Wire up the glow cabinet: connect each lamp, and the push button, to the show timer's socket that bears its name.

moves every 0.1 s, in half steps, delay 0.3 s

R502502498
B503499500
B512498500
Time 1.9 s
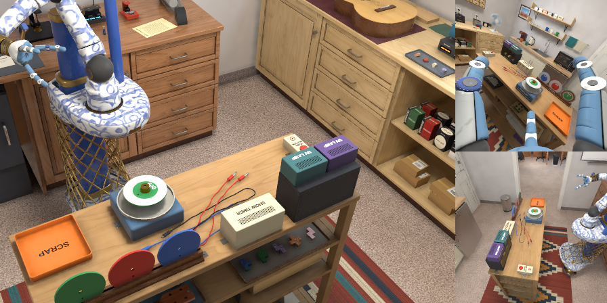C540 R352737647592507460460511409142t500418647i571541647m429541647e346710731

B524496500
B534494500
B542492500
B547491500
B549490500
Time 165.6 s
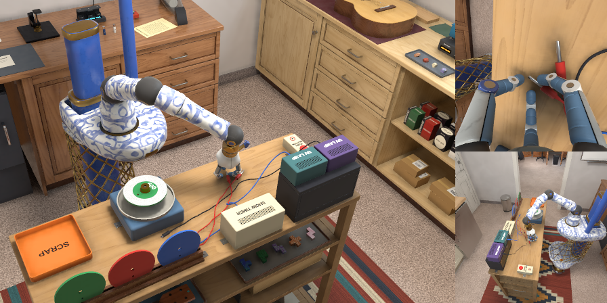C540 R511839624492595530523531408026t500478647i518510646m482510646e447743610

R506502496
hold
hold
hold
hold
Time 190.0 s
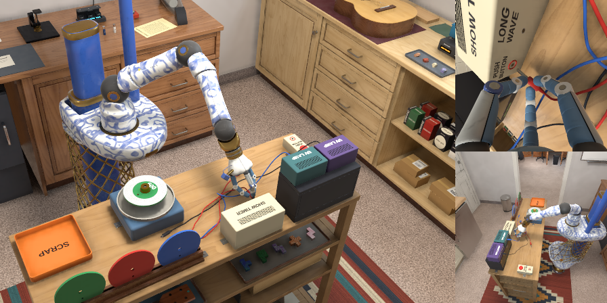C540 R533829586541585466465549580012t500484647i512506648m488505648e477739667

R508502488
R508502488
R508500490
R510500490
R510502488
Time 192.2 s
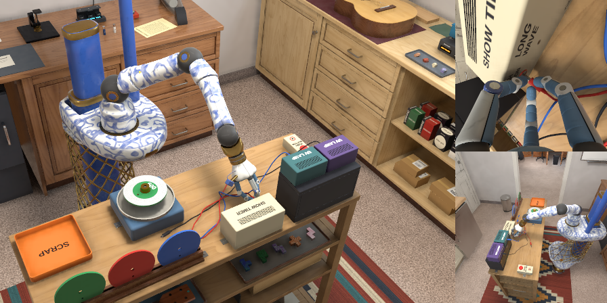C540 R537829580542585467463549579011t500484647i510507648m489507648e478742661

Rt500497500i503502500m498501500
Rt500495500i506504500m494504500
Rt500490500i510505500m487507499
Rt500488500i510505499m489506499
Rt500488500m494503499
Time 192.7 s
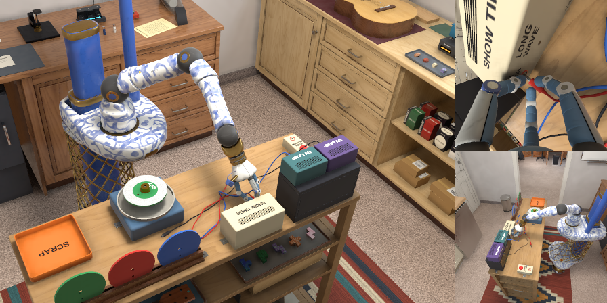C540 R537829579542585467463549579016t500482647i513508647m487507648e478743661

Rt500488501i503501500
Rt500488502i501500500
R506500492500500500500t500488502
R506500492494502496500t500488502
R506502492490502494500t500488503
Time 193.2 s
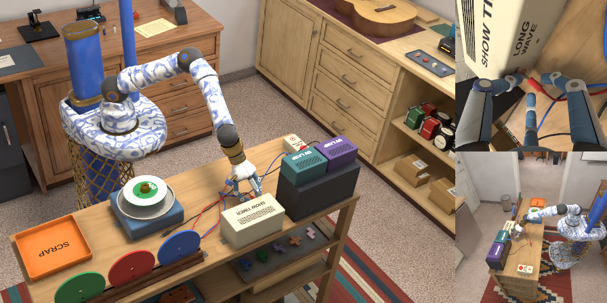C540 R537829580542584467464549579037t500475645i523514647m477514646e478742662

R506502492488504492500
R506502494486504492500t500488503
R506500494486504492500t500487503e480464524
R504500496486504492500t500487504
R502504500486504494500
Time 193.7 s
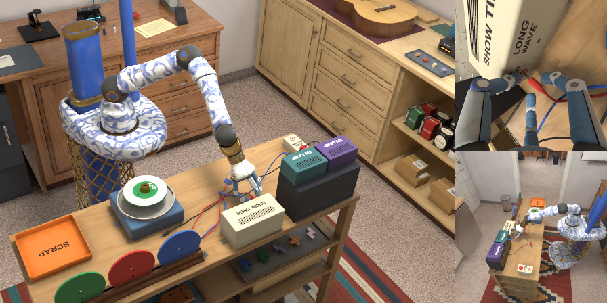C540 R537829580545580461467556576038t500473645i523514647m477514646e477740663

R498504502486504494500t500488503e497490552
R496508506488504494500
R494506508486506492500
R496504512482506490500t500497501
R496502514482504490500t500507499
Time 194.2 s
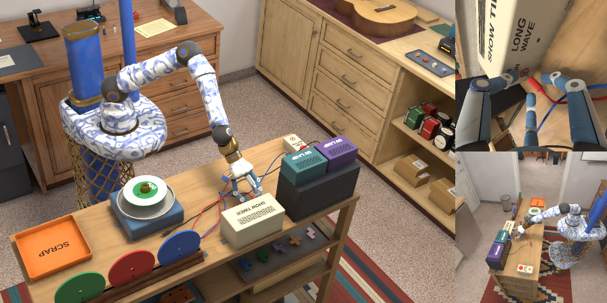C540 R536830581549572450474567570042t500467647i523514647m477514646e477739667

R496502512488502494500t500512498
R496504508t500511498
hold
hold
hold
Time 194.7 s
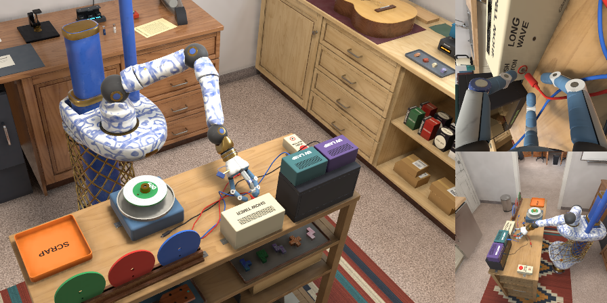C540 R534829584552561440482577561042t500467648i523514647m477514646e482751685

R502504498500500500500
hold
hold
R504504498
hold
hold
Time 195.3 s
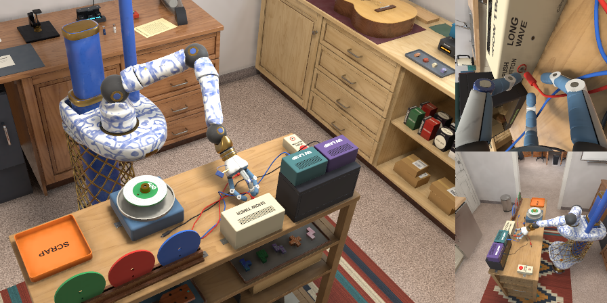C540 R533830585552560439482577561038t500473647i523514647m477514646e482752686

R502508498t500502500i498499500m501499500
R504510498t500505500i496497500m504498500
R504508498t500505500i496497500
Rt500505500i496497500m504498500
Rt500505500i495498500m504498500
Rt500505500i495498500m504498500
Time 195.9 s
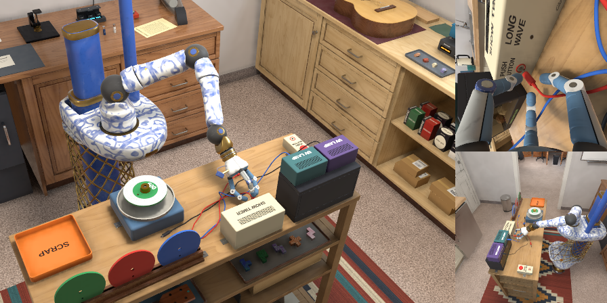C540 R534831585552560439482577561031t500477647i520511647m479512646e482752686

Rt500505500i495498500m504498500
Rt500505500i495497500m504497500
Rt500505500i495497500m504497500
Rt500505500i495497500m504497500
Rt500505500i495497500m504498500
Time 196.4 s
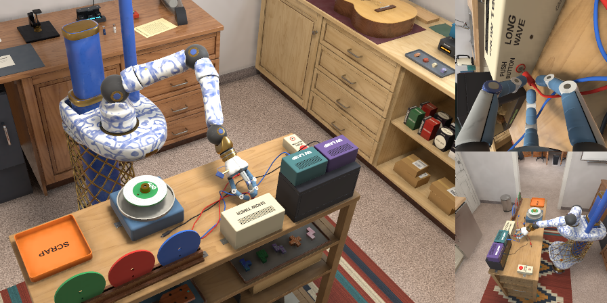C540 R534831585552560439482577561017t500485647i514508647m485509647e482752686

Rt500505500i495497500m504498500
R504502496t500505500i495497500m505498500
R504500492i498499499m501499500
R506498488t500507495i488493492m511494493
R508500484t500506497i490493494m509495495
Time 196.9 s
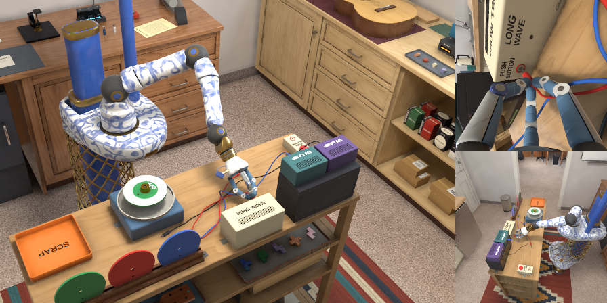C540 R534830585552560439482577561004t500492647i508505648m489506647e482752686

R510502484
R510502482
R510502484
R512504482
R514504480
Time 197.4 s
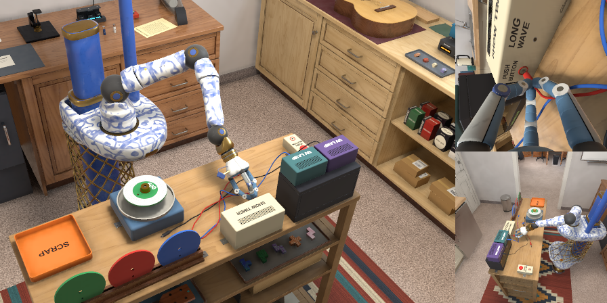C540 R535830583552560439482577561001t500495646i507506648m490505647e482752684

R514504478
R512506482
R510506486
hold
hold
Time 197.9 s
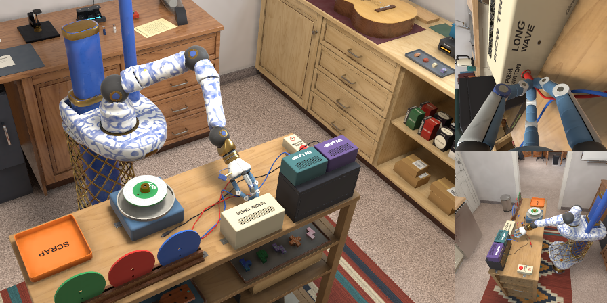C540 R536830580552560439482577561001t500496646i507507648m490506647e483751680

R510506486
R512506482
R512508480
R514508480
R516508480
R516510478
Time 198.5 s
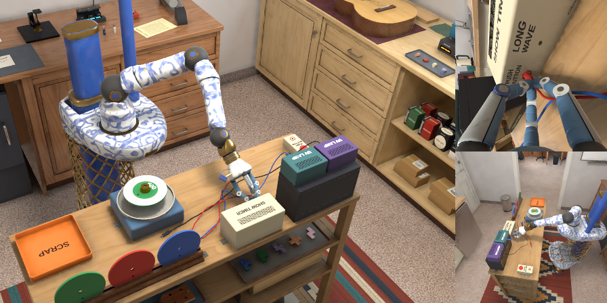C540 R536830580552561440482577561002t500496645i507507648m490507647e483751680

hold
hold
R514508482t500501499i493493496m507495497
R512508484i497497499m502498499
R506502492t500499500i501500500m499500500
R500498502t500498500i501500500m499500500
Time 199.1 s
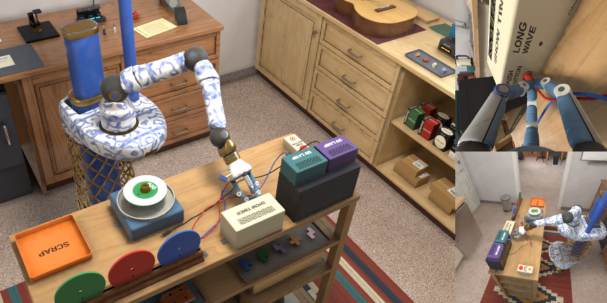C540 R536830580552561440482577562002t500497645i507508647m490508647e483751679

R490488512t500497500i502500500m498500500
R480476524t500497500i502500500m497501500
R473470534t500491501i506501500m494502500
R473470534t500485501i510503499m490504499
R480478524t500485501i510503499
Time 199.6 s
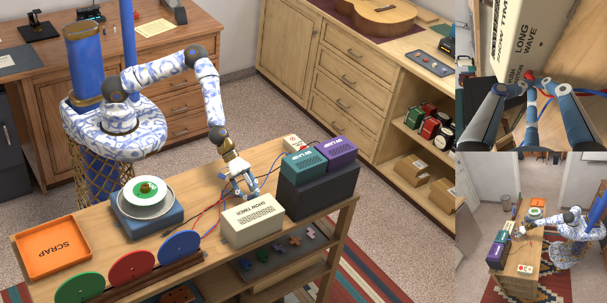C540 R534826583552560439482577561007t500494645i509509648m488509647e481748683

R488488512m495502500
R498496502m499500500
R502502500i501500500
hold
hold
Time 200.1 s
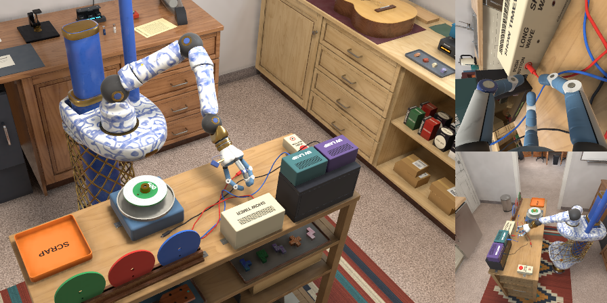C540 R529821589552560439482577561031t500477646i520512647m479512647e477742689

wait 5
R502500500500498502500t500501500i498499500m502499500
R500496502502492502500i497498499m503498499
R494490506506480506500t500506498i492495497m508495497
R490486512510466512500t500501500i499499500m501499500
R486486516510456516500t500504499i494497498m506497498e454428469
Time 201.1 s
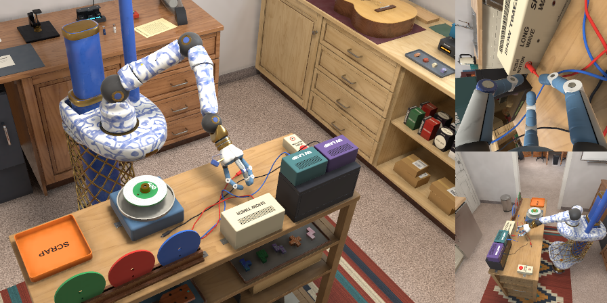C540 R529820589553561441480577561029t500477646i519511646m480511646e476740688

R486488520512448518500t500498502i503502502m497502502e455436465
R486492524512444520500t500498501
R486494526510442522500t500498501
R488498528506442524500
R490504530504444524500i501500500e480478488
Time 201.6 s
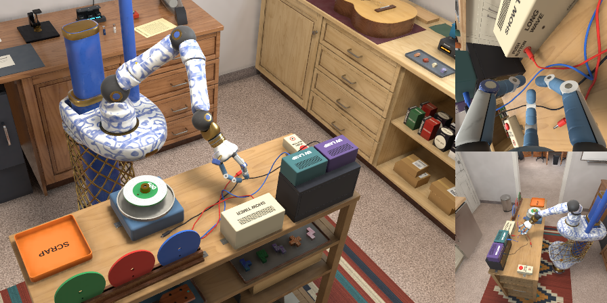C540 R525817596561573469447567553024t500479646i516510646m483510646e469728676

R489508532502444524500e488486496
R491510534500442524500e490490500
R491514532498442524500e492492504
R493518532496444524500e496494510
R495520532494444522500e498496518
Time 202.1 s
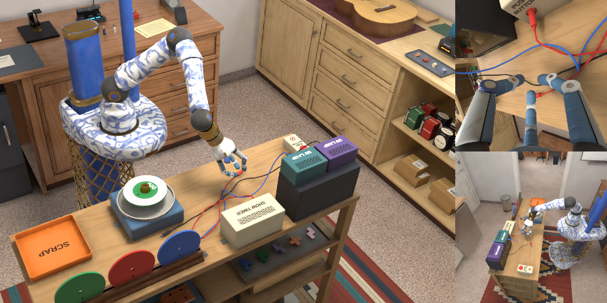C540 R522817605554584498418553522027t500479647i518511647m481511647e468727670

R497522532490444520500
R500524530488444520500
R500526528486444520500
R502530526486446518500
R504532524486450514500
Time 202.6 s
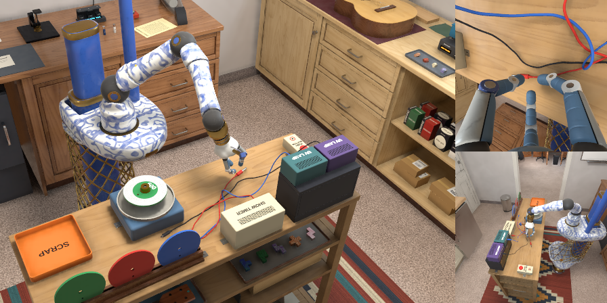C540 R519822615532594515410535474027t500479647i518510647m481511647e471731669

R506534518486458510500e499500542
R508532514490468508500
R506524508494482504500
R504514502496492502500
R504508500
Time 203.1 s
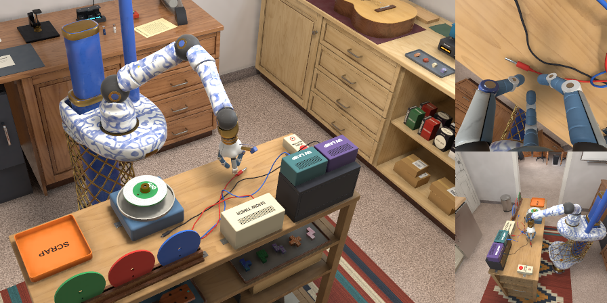C540 R518829621513598513427518434027t500479647i518510647m481511647e475736673

hold
hold
hold
hold
hold
hold
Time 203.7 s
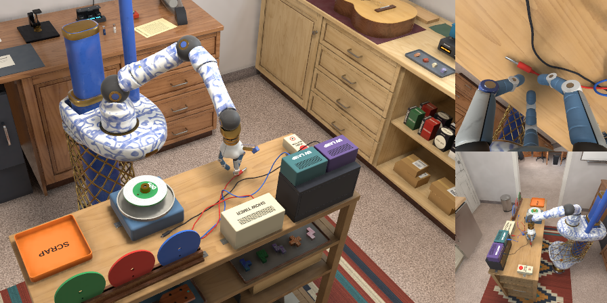C540 R519832622511599511431515429027t500479647i518510647m481511647e476738675

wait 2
R516506504506494496500
R528512512510490492500
R532518513508492492500
R530522510506498494500
R522526506504500496500
R514524500
R508520498
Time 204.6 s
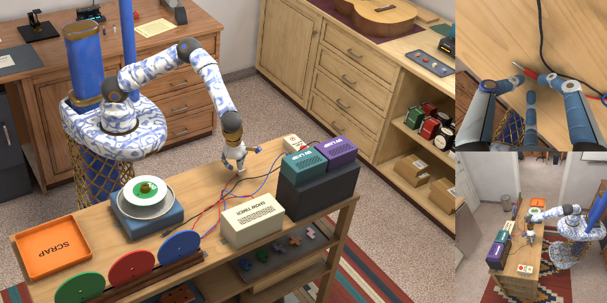C540 R523834625514598516435522427027t500479647i518510647m481511647e477739673

R504516498
R504514498
R502510498
hold
R504506498
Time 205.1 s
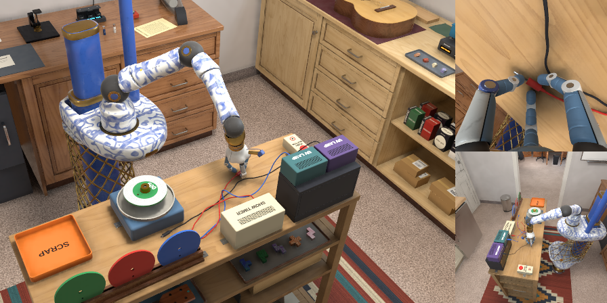C540 R526839626516597518436524427027t500479647i518510647m481511647e479742671

Ri500501500
hold
hold
Ri500501500
hold
R504506496502500498500
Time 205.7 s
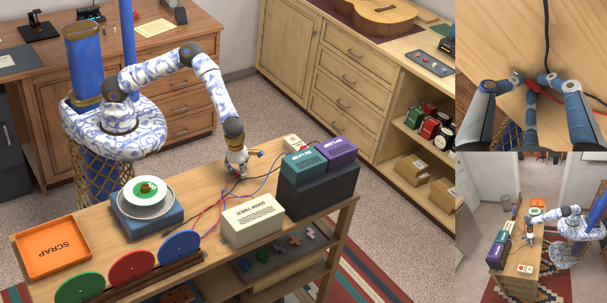C540 R526839626516597518436524427026t500479647i519510646m482510646e479742671

R504504496504500496500
Ri500502501
R504504498502500498500i500501501
hold
Ri501500500
hold
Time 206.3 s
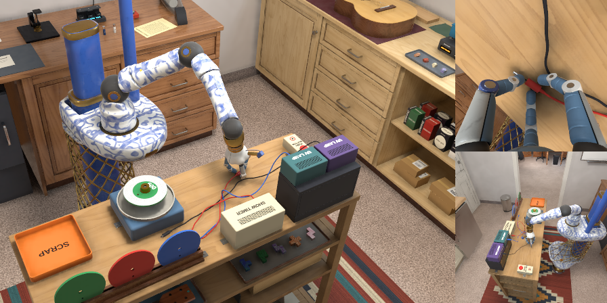C540 R526839626518596520436527428026t500479647i518511647m482511647e478741670

Ri498498500m503499500
hold
hold
Ri500499501m500500501
Ri501500501m498500501
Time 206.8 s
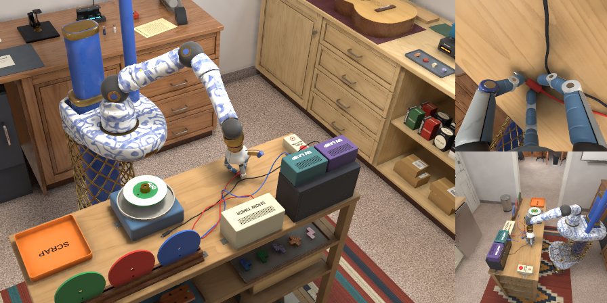C540 R526839626518596520436527428025t500479647i517510647m483510647e478741670

Rm497501501
Ri502500501
Ri503500501m497501501
hold
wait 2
R500504494514500490500i501500501
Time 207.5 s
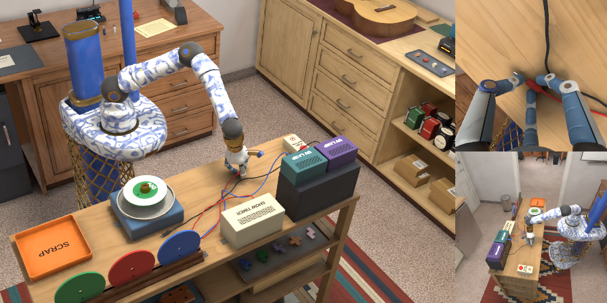C540 R526839626518596520436527428024t500479647i517508647m483509647e478741670

R498504492526500478500i500499501e481470466
R498502490532500471500e479472452
R498502494532500471500i500501500e479478448
R500502494534500471500i499500500
R498502490534500471500i500499500
R498502490532500473500i500499500
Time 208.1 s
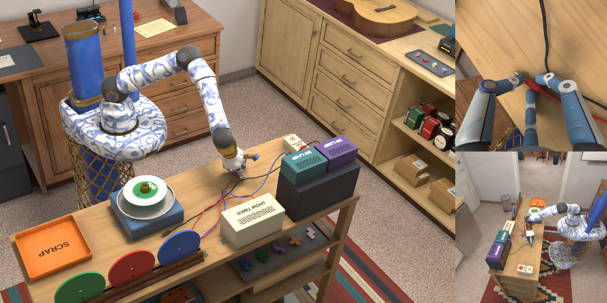C540 R525839626532588536442548434024t500479647i517507648m482509647e477740661

R498500492528500476500m501500500
R500502494518500484500
hold
hold
hold
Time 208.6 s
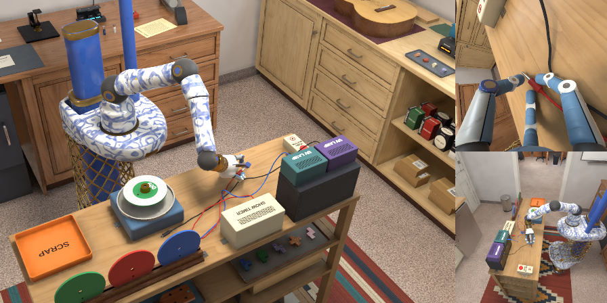C540 R525837625551564558457577452024t500479647i517507648m482510648e474745642

hold
R502504496m499500500
hold
R502504496
R502504496
hold
hold
Rt500506500
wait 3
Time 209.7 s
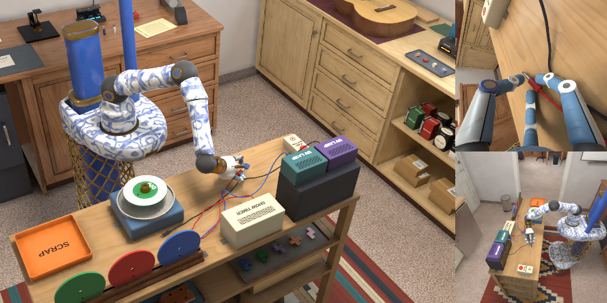C540 R525838625551564558458577452024t500479647i517507648m481510648e474745642

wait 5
R502500496
R502496496
R502490498
R502484498
R504478498498500502500e487458532
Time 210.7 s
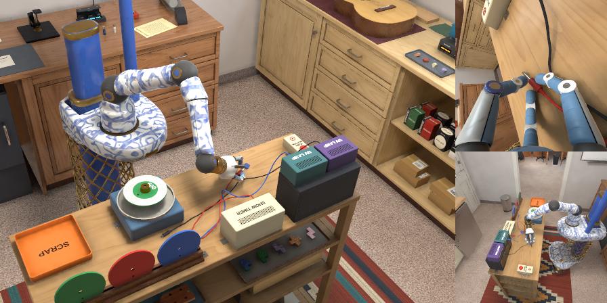C540 R525837625551564558458577452021t500485647i517507648m481510648e474745642

R504472496494500506500e487454538
R504472498492500506500e483452540
R504474498494500506500
R504486498496500504500
hold
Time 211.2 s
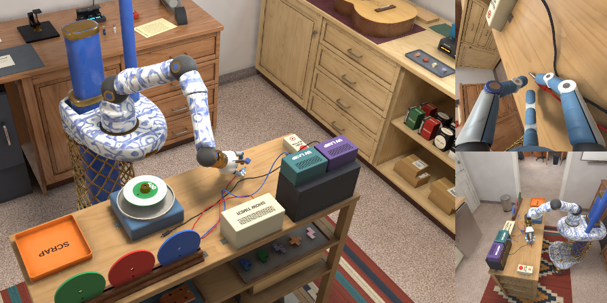C540 R525830625549567555456574450021t500485647i517507648m481510648e472739646

R502502496
hold
hold
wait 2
R504504498
hold
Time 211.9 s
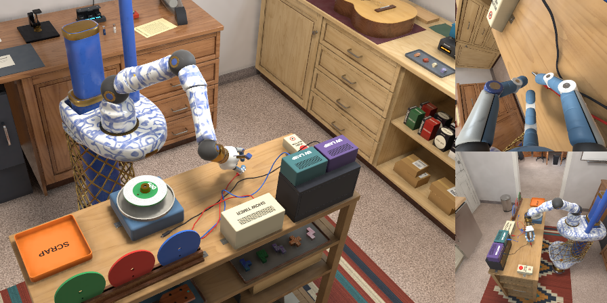C540 R525828625548569554454573448021t500485647i517507648m481510648e472738647

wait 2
R504508498488500510500t500494500i502504499m500501499
R506514500478500522500
R508516502472500526500
R508516500470500526500
R506516500470500526500
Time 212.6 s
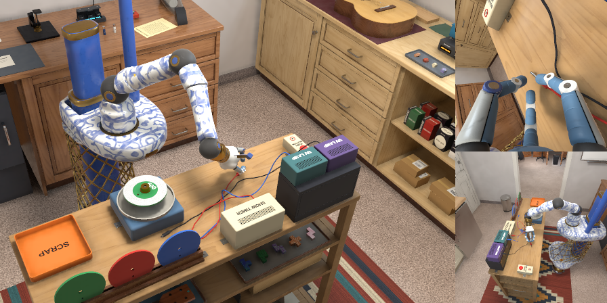C540 R525830626543576549450565443025t500480647i518509647m481510647e472737651

R506518502470500528500e503486582
R508518502470500528500e505494584
R510518502472500526500
R506520500478500518500
R506520500486500510500
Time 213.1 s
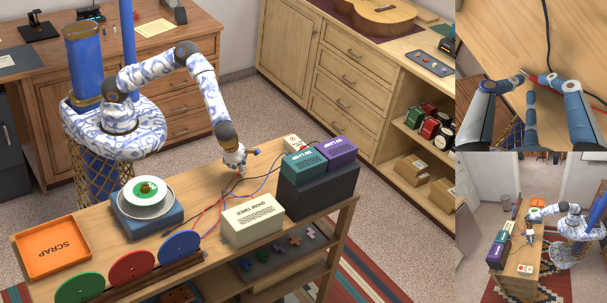C540 R525834626522594526438534430027t500479647i519511647m481511647e476738667

R504518500
R504516498498500502500
R502516496
R502512498
hold
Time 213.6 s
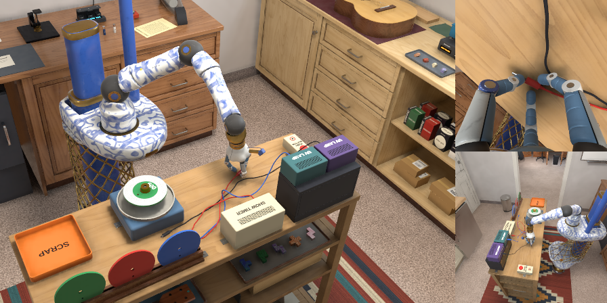C540 R526838626514598515435521427027t500479647i519511647m481511647e478741672

R504506498
hold
hold
hold
hold
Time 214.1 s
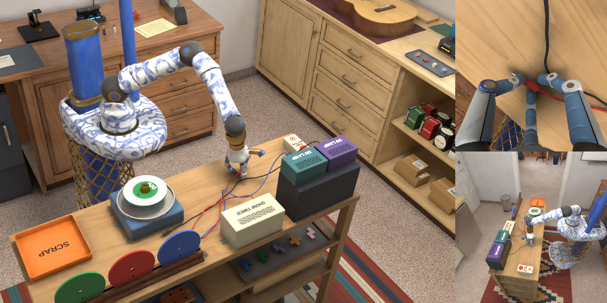C540 R526839626514598515435520427027t500479646i519511647m481511647e479742672

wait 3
R502504498498500502500
R504504498496500504500
R504504498
hold
hold
Ri497499500m503499500
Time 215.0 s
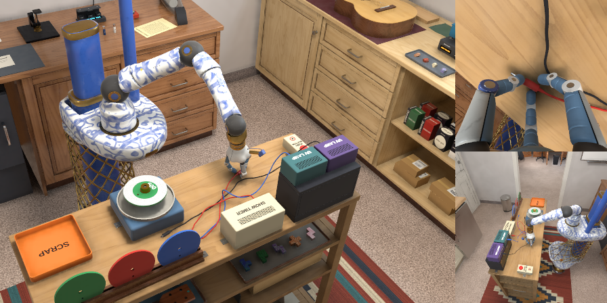C540 R526839626512598514435518426027t500479646i519511647m481511647e479742673

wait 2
Ri498498500m502498500
Ri498498500m502498500
Ri498498500m502498500
Ri497499500m503499500
Ri497499500
Ri497499500m503499500
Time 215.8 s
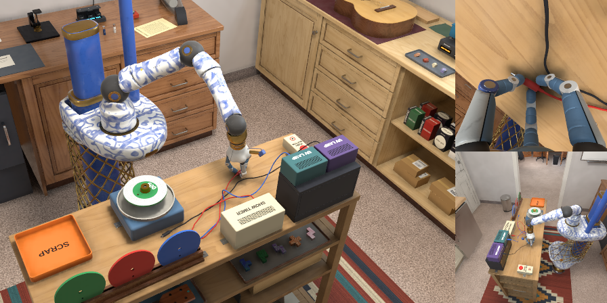C540 R526839626512598514435518426021t500479647i514508647m485508647e479742673

Rm503499500
Ri497499500
Rm503499500
R504504498502500500500i496498500m504499500
R502504496512500490500
R500502494526500478500i495497499m505498499
R498502492532500473500i493497497m505498499
R498502492532500471500i491497496e477470452
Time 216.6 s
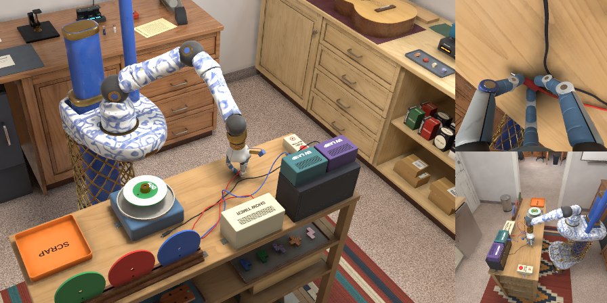C540 R526839626513598515435520427019t500478647i513507649m486508649e478741671

R498500492532500471500i490499496
R498500492532500473500i489500495
R498500492532500473500i489501496
R498502492528500474500
R500502492518500484500i490500495
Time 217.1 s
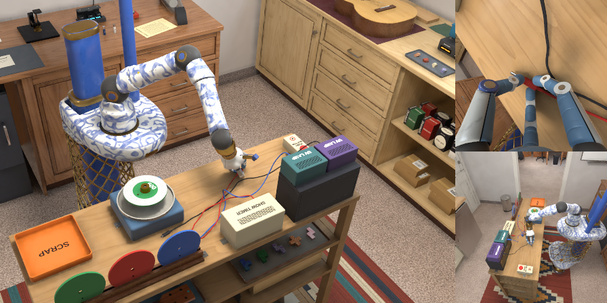C540 R525838626536584540444554437017t500479647i511505648m485507650e475740654

hold
hold
hold
hold
Rt500506500i502499501
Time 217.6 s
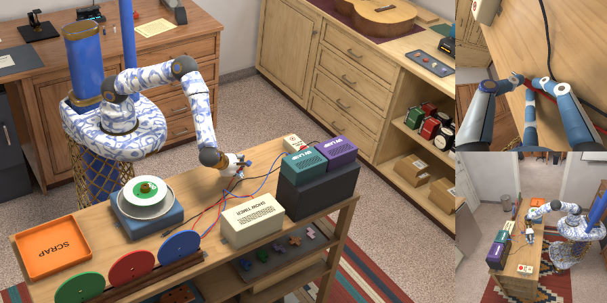C540 R525837625547571553453571447017t500479647i507505646m483508651e474742646

Ri503499502
Ri503499502
Ri499500500
Ri494500498
Ri491501497
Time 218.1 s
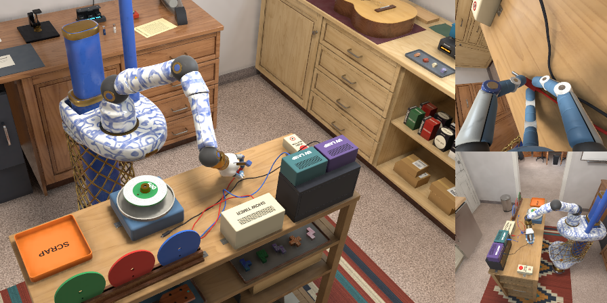C540 R525837625547571553453571447014t500483647i511505648m485507650e474742645

hold
hold
hold
R502500498
R502494498
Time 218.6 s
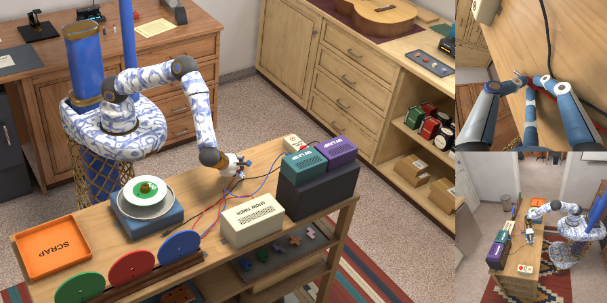C540 R525837625547571553453571447013t500484647i511506648m486507650e474742646

R504488496
R504484496
R504478496498500502500
R502474498496500504500
R504472498494500506500e483456542
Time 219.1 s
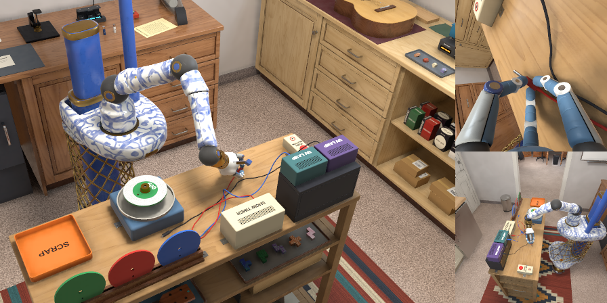C540 R525836625547571553453571447013t500484647i511506648m485507650e473741646

R504474498494500506500
R504484498496500504500
R502496496498500502500
hold
hold
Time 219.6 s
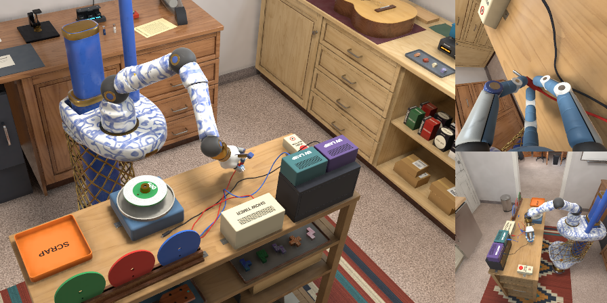C540 R525828625544574550451567445013t500485647i511506648m485507650e472736650

R506502500498500500500
R512498504496502500500
R522486514492504500500
R534476525486504500500
R543468535482506500500
